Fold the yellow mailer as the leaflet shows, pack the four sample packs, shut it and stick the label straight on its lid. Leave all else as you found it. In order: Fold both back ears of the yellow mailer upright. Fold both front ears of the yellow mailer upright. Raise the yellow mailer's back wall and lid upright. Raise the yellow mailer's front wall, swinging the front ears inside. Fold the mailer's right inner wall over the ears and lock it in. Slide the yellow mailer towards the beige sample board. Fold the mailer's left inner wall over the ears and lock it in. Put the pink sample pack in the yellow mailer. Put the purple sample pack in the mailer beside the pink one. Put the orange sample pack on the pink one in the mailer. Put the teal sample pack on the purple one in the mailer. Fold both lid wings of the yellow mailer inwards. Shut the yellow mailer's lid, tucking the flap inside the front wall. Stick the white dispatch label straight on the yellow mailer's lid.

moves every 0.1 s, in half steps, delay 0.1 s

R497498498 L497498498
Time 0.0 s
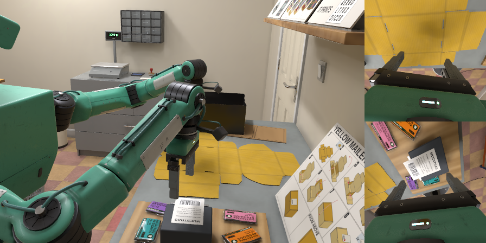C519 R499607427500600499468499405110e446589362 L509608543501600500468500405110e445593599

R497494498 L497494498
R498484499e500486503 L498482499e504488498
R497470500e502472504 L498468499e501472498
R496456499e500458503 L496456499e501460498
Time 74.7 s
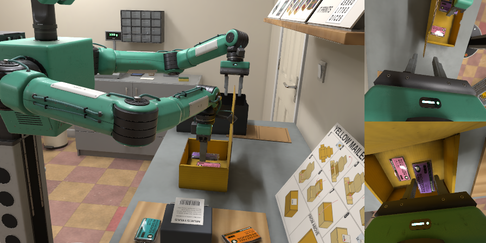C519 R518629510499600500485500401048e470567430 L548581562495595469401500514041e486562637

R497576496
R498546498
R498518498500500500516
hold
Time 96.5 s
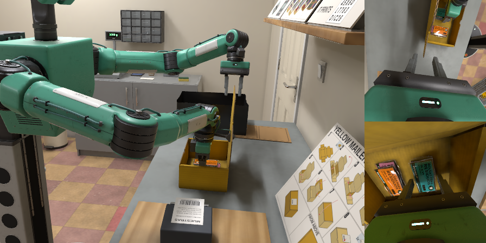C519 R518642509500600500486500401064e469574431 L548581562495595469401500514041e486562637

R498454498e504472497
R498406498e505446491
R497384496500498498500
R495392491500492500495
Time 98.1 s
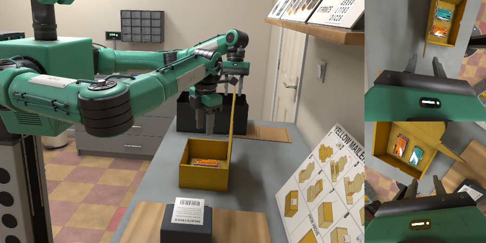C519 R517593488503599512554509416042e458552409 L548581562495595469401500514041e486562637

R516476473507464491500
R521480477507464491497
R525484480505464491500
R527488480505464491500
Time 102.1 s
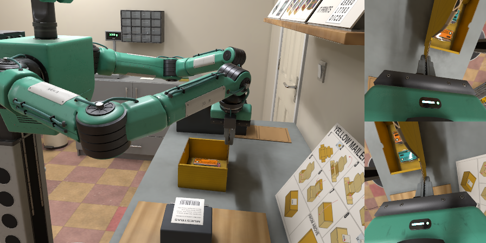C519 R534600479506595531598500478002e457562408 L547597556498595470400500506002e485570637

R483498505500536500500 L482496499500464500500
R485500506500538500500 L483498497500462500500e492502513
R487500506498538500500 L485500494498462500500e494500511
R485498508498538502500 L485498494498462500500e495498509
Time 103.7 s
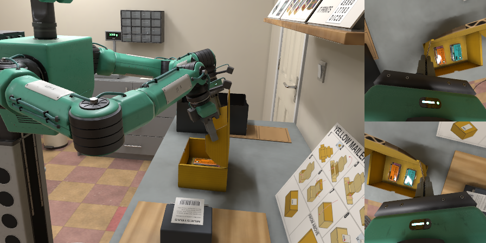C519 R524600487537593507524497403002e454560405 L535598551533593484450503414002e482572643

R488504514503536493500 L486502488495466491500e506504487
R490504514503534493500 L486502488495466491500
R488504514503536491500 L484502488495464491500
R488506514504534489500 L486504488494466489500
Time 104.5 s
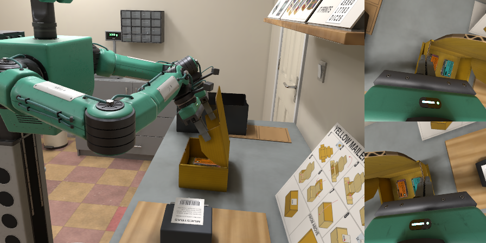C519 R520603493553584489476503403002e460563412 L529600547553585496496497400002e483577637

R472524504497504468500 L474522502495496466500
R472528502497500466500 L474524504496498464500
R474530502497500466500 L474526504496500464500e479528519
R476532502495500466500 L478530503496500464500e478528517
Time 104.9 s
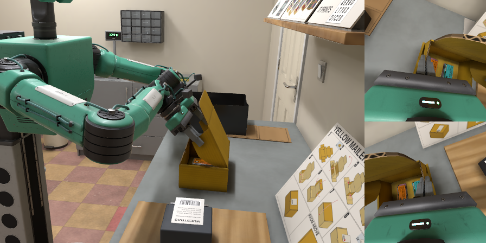C519 R515607494572567485474507404002e459568411 L524605547573568494498493400002e480583641

R478532501495498466500 L481532505496500464500e476532516
R482534501495498466500 L483530505498502464500
R484534498493498467500e494536503 L484530504498502464500
R484534498493496467500e495534507 L486532504498502464500
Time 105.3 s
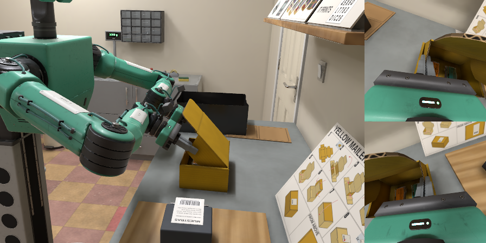C519 R511614495588545483477508403002e457575412 L520612548589546491494492401002e474590645

R486534498491496469516e497530509 L488530504501502465516
R490522498495498481500 L492518503501502478500
hold
hold
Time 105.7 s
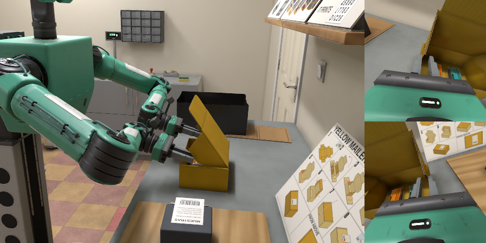C519 R509620495595527484481507402018e457581414 L518617549596527489490493401018e470596647

hold
R498498500
hold
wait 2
R462484502498496502500 L462488504
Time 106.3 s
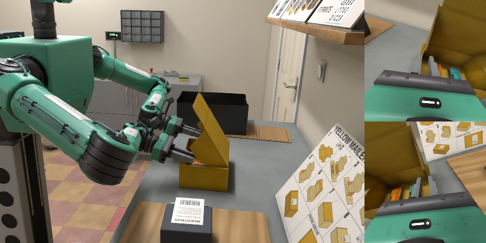C519 R509620495595528484481507402018e457581414 L518617549596527489491493401018e469596647

R431468500495492505507e494486487 L435478510502504500507e492500511
R443458485490486512500e486458462 L448476516508514497500e487476532
R477454469486478516509e468432436 L485480519513522494511
R496454460485474521500e454416422 L503486522516526496500
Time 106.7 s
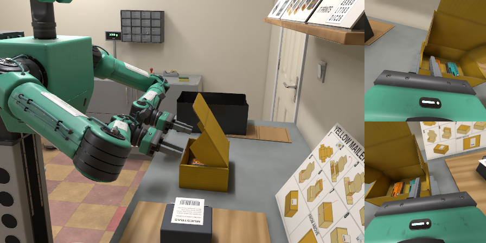C519 R499613493594533490489501401031e455577410 L509614551595527483484497401030e468595651

R498456458483474521506e445414421 L507488521516526496506
R498456462483474521500e441418430 L505488521515526494500
R499454466483474521507 L505486521513528494506
R502456473483472521500 L503488522514528496500
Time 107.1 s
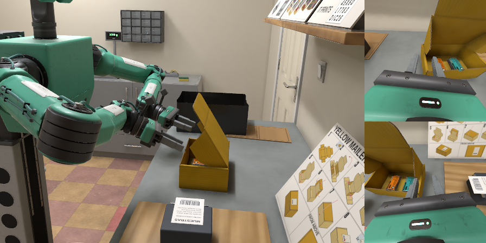C519 R499604484588547503509489401044e444560394 L511611555591526468465509407042e461584663

R509456480483472521507 L504488524516528496506
R514456488483474521500e464426479 L505488521515528494500
R519456495483474523508e476424491 L505488521515528494506
R522458501483474523500e488432504 L505488521514526496500
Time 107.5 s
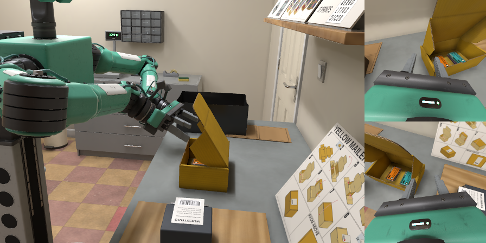C519 R502595480578561513531479407059e434544386 L512609560584527453447521418054e452574674

R523458505485474521508e496440511 L505488519514526496506
R525458504485474521500 L504490514516528496500
R525458504483474521508 L505492507515528494506
R525458506483474521500 L508492501515526494500
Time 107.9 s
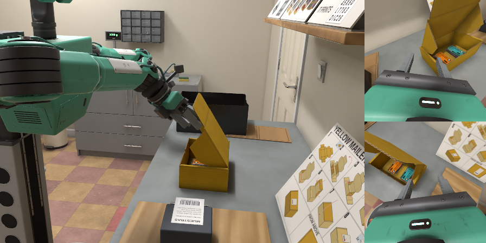C519 R508586481564574519552476418075e432530388 L514607564574530440433532433066e444566680

R525458506483474521507 L510494496516526496506
R525460506483474521500 L508496489516528496500
R525460506483472521507 L510496484516528496506
R524462514483472521500 L511496482513526494500
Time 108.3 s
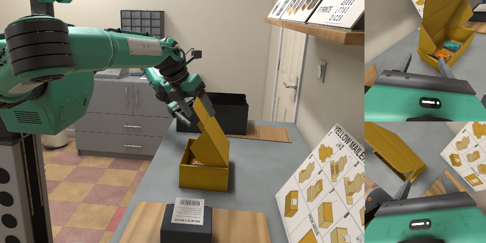C519 R514578482548586519570476433089e435521394 L516607562563535430423541451078e443561681

R524466525483474521506 L511496482513526494506
R527474544483474521500e559476570 L511498482516528496500
R530482562483474521505e568478587 L511496482516528496506
R531490580483474521500e574486602 L511496482515526494500
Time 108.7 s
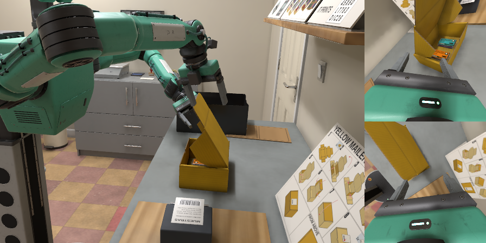C519 R520571490530594516586481452100e445516405 L519606558549540423417548473090e449552678

R530494592485474521505e576496614 L511496482515526494506
R531494596485474519500e572500624 L511496482516526496500
R533494594483474519505e565504636 L509496482517526495506
R533494594483474519500e559512645 L509496482517528495500
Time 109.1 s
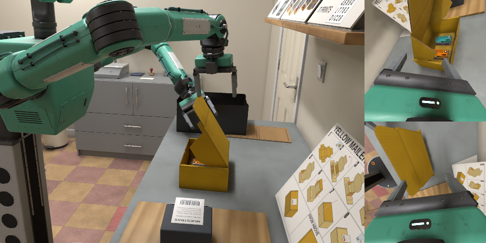C519 R528570509512599508595491471110e460514428 L522606555535547419416554495102e458536670

R530494587485476519500e546518641 L510496484514526496500
R516496554492484511500 L504498489510516496500
hold
R497496494
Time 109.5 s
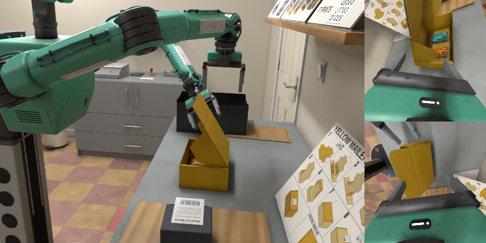C519 R533570525499600500599501486110e470516455 L524606553525553419418556512102e465525660

hold
hold
hold
R498500500 L500500500
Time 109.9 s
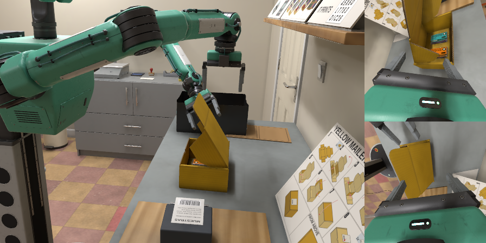C519 R533569524500600500599500486110e470516455 L524606552525554419418556512102e465525660

R498500498
R498500498 L498498498
hold
hold
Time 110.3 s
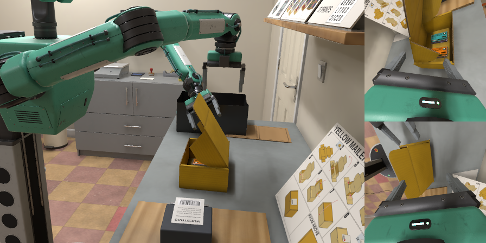C519 R533570524500600500599500486110e470516455 L524606552525554419418556512102e465525660

L507510477500502500500
L515522455500502500496
L516528449
L510524458
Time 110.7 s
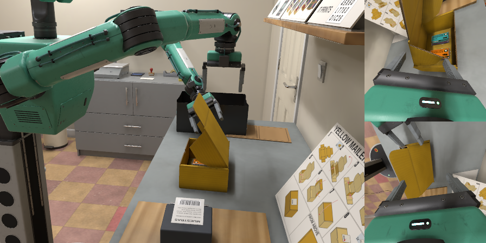C519 R533570524500600500599500486110e470516455 L526609547524554419418556513098e469527657

L502512475
hold
L496498499
L496498499500500500460
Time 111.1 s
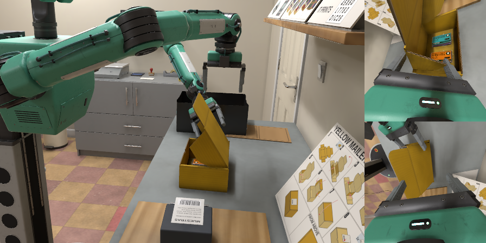C519 R533570524500600500599500486110e470516455 L527612543524554419418556513098e473531653

L498498498500500500460
L500498498500500500460
L498498498500500500490
L498498498500500498490
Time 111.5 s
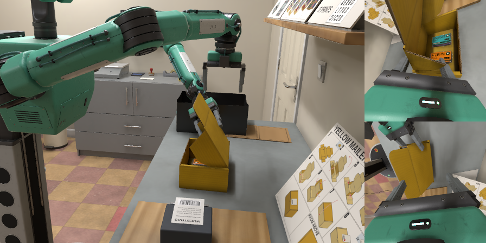C519 R533570524500600500599500486110e470516455 L527612542524553419418556512074e473531653

L498498498500500498490
hold
L498498498
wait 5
L497496496
hold
hold
hold
R489528494 L491504497498502490500
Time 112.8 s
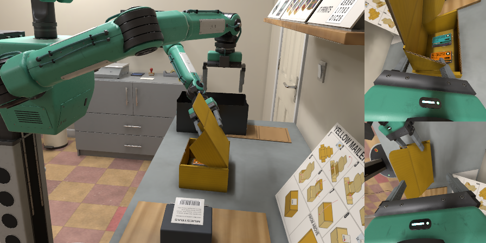C519 R534570524500600500599500486110e470516455 L527612542524553419418556512074e473531653

R479560493500502500500 L490510498497502482500
R457572499e504524475 L492508501500500486500
R440568505e500514474 L496502501
R438572506e503520477
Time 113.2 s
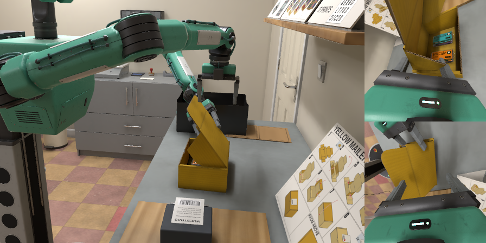C519 R528582524500600500599500485110e470520451 L526613542528550418423563512074e472538657

R450580504500500500500e508532487
R474594502e514544498
R494600501e517552505
R512600498e518556511 L500496500501500504500
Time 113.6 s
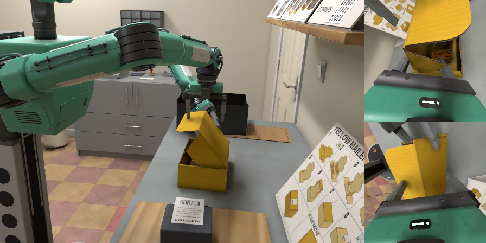C519 R520599525500600500599500485109e471525447 L526613542529549418425565512074e471539658

R525590494e517556516
R537558490 L498496498
R541524490
R527502494
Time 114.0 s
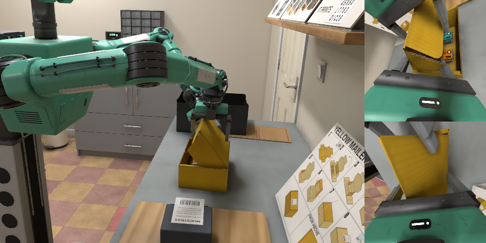C519 R526615524499600500599501485110e474535449 L527613542529550418423563512074e472538657

R504496499
R464492504499500494500
R434488508499500492500e491472481
R448490506
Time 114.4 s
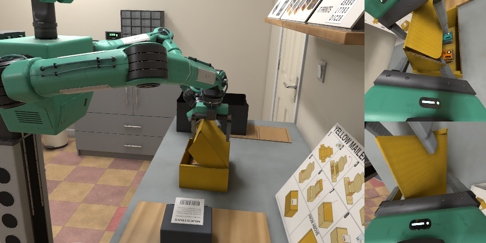C519 R523615525502600499599498485110e474536449 L527613542529550418423563511074e472538657

R478494501
R494500499500500500500
hold
hold
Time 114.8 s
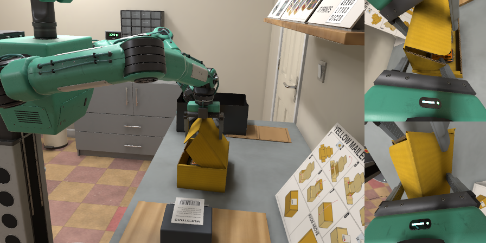C519 R519614525504600499599496485110e473532448 L526613542527550418423562512074e472538657

hold
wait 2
L498498498502500498507
hold
L496496499500502498521
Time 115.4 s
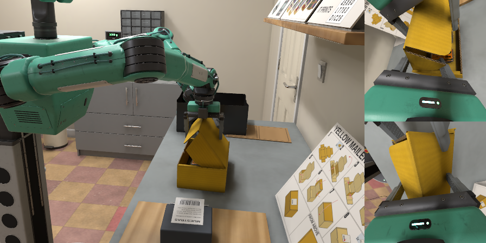C519 R519614525504600499599496485110e473532447 L526613542528550418423563512075e472538657

hold
L495496505
L488482526
L480466552
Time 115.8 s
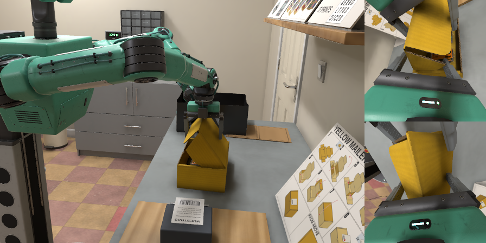C519 R519614525504600499599496485110e473532447 L526613543527550418424563513096e471538658

L476456564
L481458560500500500476
L511464533
L543472503500502502460
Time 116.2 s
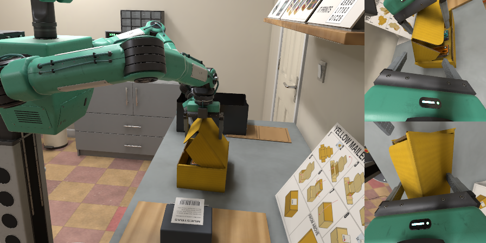C519 R519614526504600499599496485110e473532447 L522605555528549418424563513092e461530666

L561474487502500502476
L560474485502500500472
L554474482e530500469
L542478473500500500485e530508471
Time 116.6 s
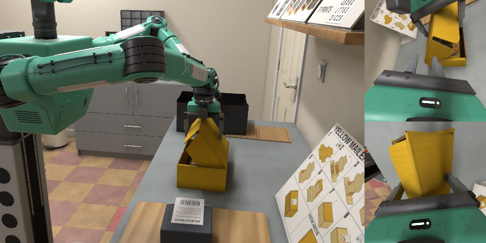C519 R519614525504600499599496485110e473532447 L533600555527550418423563513026e465525660

L514492447e535506464
L484504422500500498488e538504458
L468510410e540510455
L463512415
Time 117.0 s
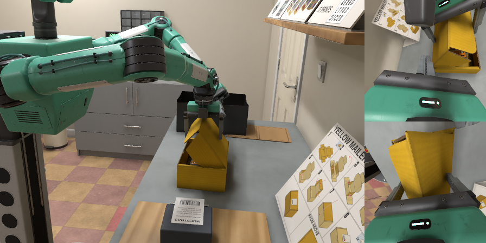C519 R519614526504600499599496485110e473532447 L537598544527550418423563514000e471525653

R498504498499502494500 L458520450
R498512500498504490500 L453530487
R498518500498504486500 L460528506
R502520500498502486500 L465528507
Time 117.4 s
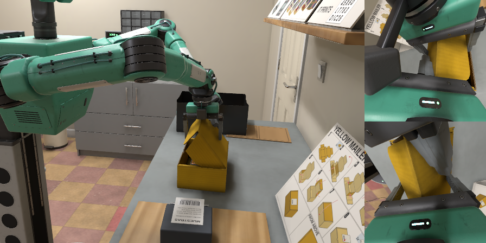C519 R519616526509600498598491484110e473532448 L528603533527550418424564513000e475530651

R504516497498500486500 L470530503
R502512498500500488500 L474530502
R498506498500500490500 L476532502
R494502499499502494500 L478532503
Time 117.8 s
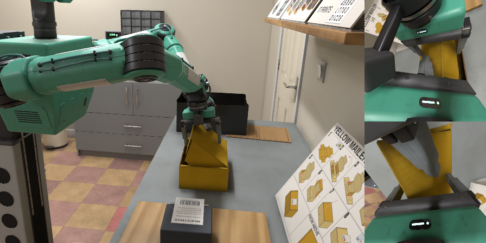C519 R519620526518598497597482484110e473532448 L524607534527550418424564513000e475534653

R488498500e499492506 L482530503
R480496501500500500500 L482532503
R468490505501500504500 L484532502
R460482504501500508500 L486536502
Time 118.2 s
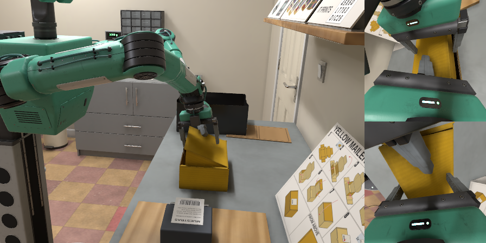C519 R517621526521598496596479484110e473530448 L521613534528549417424564513000e474540654

R456466505504500510500 L490536502
R458458504504500510500 L492534501
R472470502501500506500 L494524501
R488488500 L494514501
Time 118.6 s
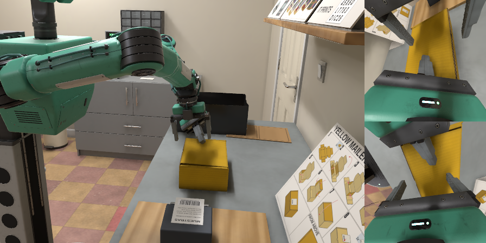C519 R509615527515599498597485483110e472527446 L519620535527549417424564513000e475547655

hold
hold
hold
hold
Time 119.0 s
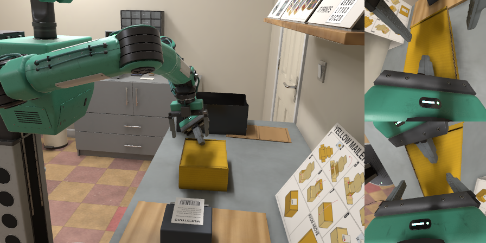C519 R507613528514599498598486483110e471526446 L519621535527549417424564513000e475548656

hold
hold
R498498498
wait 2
R496490474493490509489e497494492 L503476504508498511500
R494482448486480516478 L509450509513496518500
R494478436485476521500 L520448509518492524500
R492480436485476521490 L520470511520492527500
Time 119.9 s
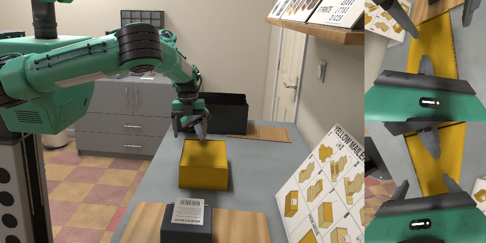C519 R507612523508599493599491491088e471525444 L520617536525554420420558514000e476537652

R496482446485478519500 L520482513518492526500e508408432
R497486456486480516500 L518488513516492524500e503450457
R496486458486480516491e498496498 L517490516516492524500e505470467
R494486450485480519500e497494496 L519488515520492525500e507472465
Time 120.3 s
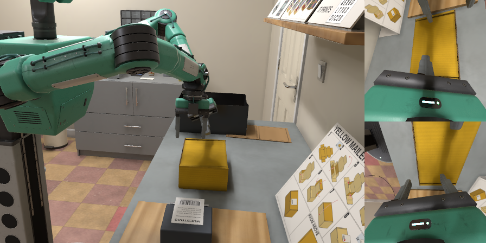C519 R506608511496599483600506508078e469525440 L524612538518567428410540515000e477516639

R495488442483478519493e499498496 L520488513520490527500e508474460
R495490438483476521500e499502496 L520486513521490529500e510480458
R495492438483476521494e499502496 L518486513521490531500e512486458
R495494440483476521500e500504498 L518486513521490529500e514490457
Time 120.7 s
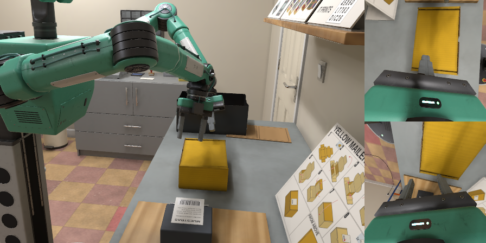C519 R506606500485594471595522522062e469524439 L529610541507579440403519513000e478510632

R495496442483476521496e502504498 L516486512518492526500e514496461
R495498442483476521500e502506500 L509490507510496515500
R495500440483476521496e502506500
R493502442483474521500e502506500
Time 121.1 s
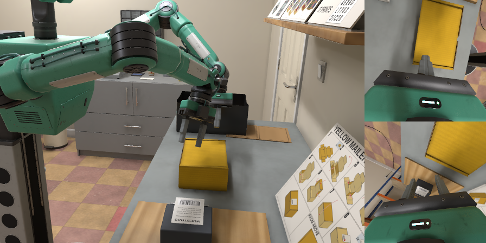C519 R505605487477587456585540535052e469524438 L533608544496586450400500509000e479508626

R493502442483474521497e502506500
R495502444483476519500e502508500
R497502442483476519496e502506502
R495502442483476521500
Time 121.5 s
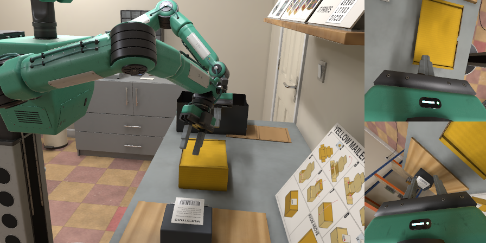C519 R504606475474577441570557543045e469525438 L532608544496587450400500509000e480508626

R495502442483476521497
R497502442483476521500
R497502442483474521497
R497504444485474521500e500500500
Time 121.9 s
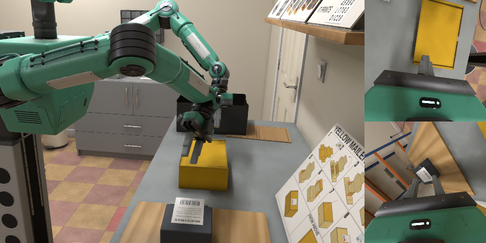C519 R504606462474564428552572546038e468526436 L532608544496586450400500509000e480508626

R498506446485476521497
R499510452483476519500
R500520460483476519500
R501534469483476521500
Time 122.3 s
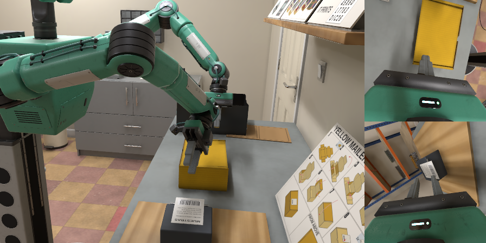C519 R504608451480551417531584544032e468526436 L532608544496586450400500509000e480508626

R501548478483476521500
R500562490483474521500
R502562498487478518500e522548539
R500536502493488509500
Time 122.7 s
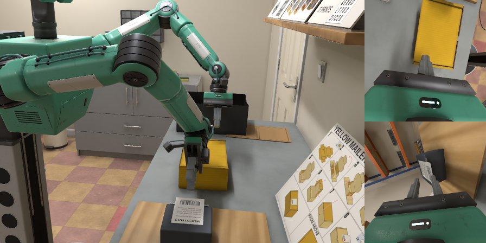C519 R505618446489538408509593537032e472533440 L533608544496587450400500509000e480508626

R498510500498496502500
hold
hold
R497500482500500500495
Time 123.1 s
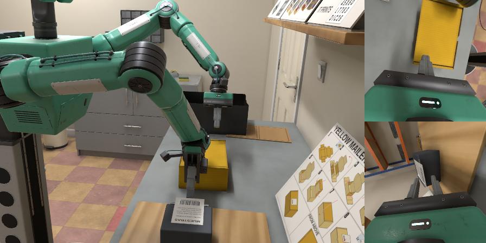C519 R505623446492534406503594534032e473537444 L532608544496586450400500509000e480508626

R496504464500500500492
R495504456
R496502460
R496492476
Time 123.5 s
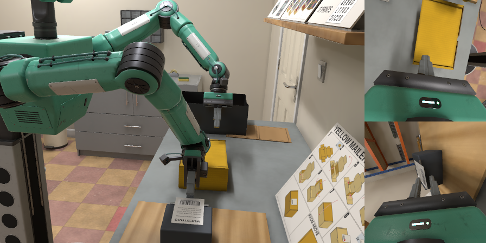C519 R505624440492534406503594534024e472536440 L533608544496586450400500509000e480508626

R497482494
R498484502
hold
hold
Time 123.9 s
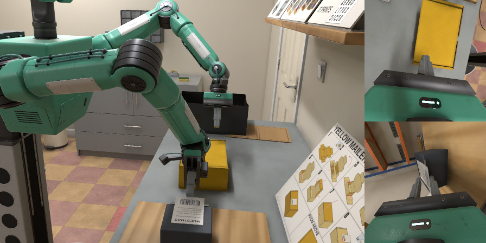C519 R504622437492534406502594534024e471534437 L532608544496586450400500509000e480508626

R498498498500500498476
hold
hold
hold
